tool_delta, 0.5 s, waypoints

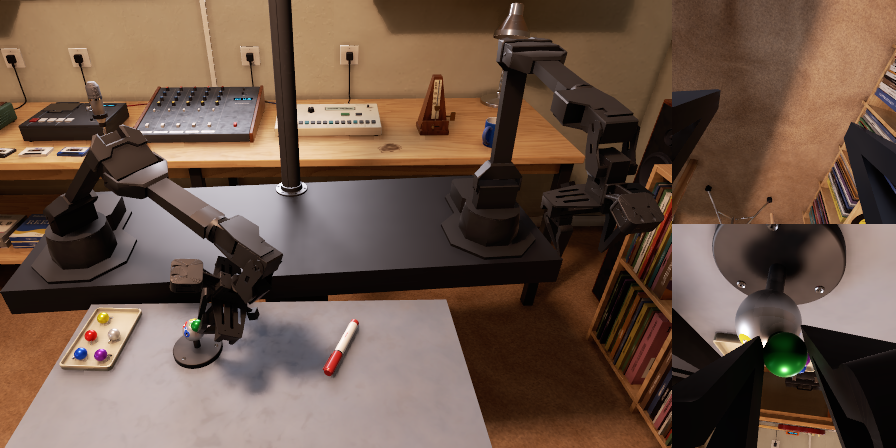R -241 602 604, -64 76 12, 16 28 -95, 21. L 393 449 616, 6 100 -1, 99 -6 8, 66. Camera 682, 0 54 84, 100 1 0

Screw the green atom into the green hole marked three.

R497500500500499568489 L500500500500500500500
